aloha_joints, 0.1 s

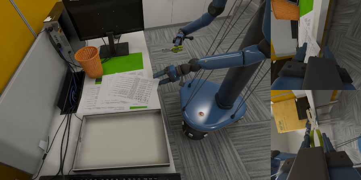R joints 38 -4 53 75 -106 -44, 319 -137 734, 28 96 0, 0 0 -100, 44. L joints -9 -25 96 -59 -15 -25, 444 209 756, 89 9 -44, -44 -4 -90, 60. Torso joints 673. Base. Camera 425 849 1436, 16 -62 -76, -99 -12 -11
[-0.157, -0.441, 1.680, -1.036, -0.265, -0.442, 0.64, 0.657, -0.078, 0.924, 1.316, -1.844, -0.764, 0.47, 0.673, 0.000, 0.000, 0.000]

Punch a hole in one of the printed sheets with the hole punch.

[-0.159, -0.444, 1.681, -1.042, -0.266, -0.434, 0.64, 0.658, -0.078, 0.924, 1.317, -1.845, -0.764, 0.35, 0.673, 0.000, 0.000, 0.000]
